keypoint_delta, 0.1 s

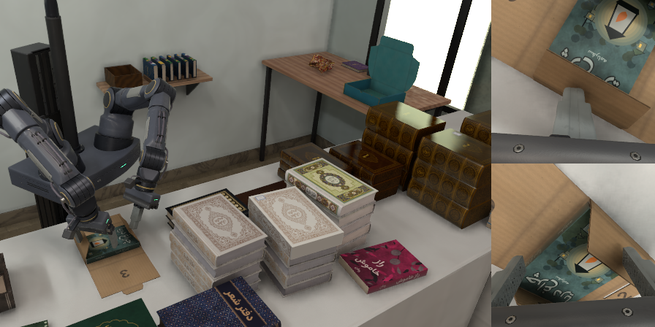R -399 890 1062, 5 97 26, -99 1 17, 101. L -312 905 1166, -25 89 -39, -84 0 54, 0. Base. Camera 1717, 3 49 87, 100 -5 0

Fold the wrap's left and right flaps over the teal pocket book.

R507503504497498518494499493 L495511498494498499502498494 B500500500
